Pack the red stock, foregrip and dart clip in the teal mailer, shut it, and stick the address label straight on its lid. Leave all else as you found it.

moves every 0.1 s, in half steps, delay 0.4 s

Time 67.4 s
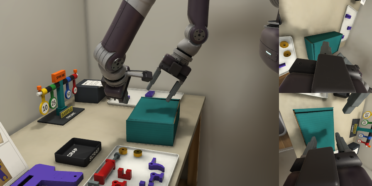C518 R515578492449586496415449513065e556459493 L490578477511576564526436572000e522478425

R449488591505506511500
R450498588507506510500
R450506588507504510500 L501498497
R450510588505506511500
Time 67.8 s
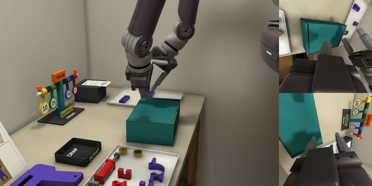C518 R504574512442581502420442514065e556460506 L506575478511583554519445581000e530465432

R452514588506506513500
R454516587506506513500
R454516587505506511500
R452514588507506510500
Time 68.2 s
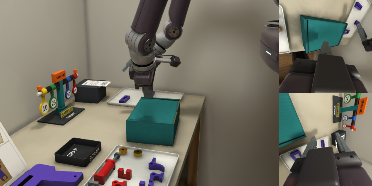C518 R492574533436576506425436514065e555466517 L507575478512584553519446582000e530465432

R453514585507506510500
R457514574505504511500
R466510561504504509500
R483504534
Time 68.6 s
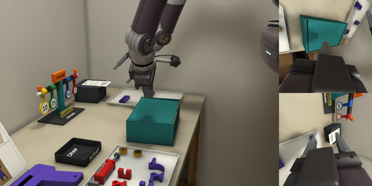C518 R482578552430571511431429515065e553478527 L507574478512584553519446582000e530465432

R494498507502502504500
hold
R500496496
hold
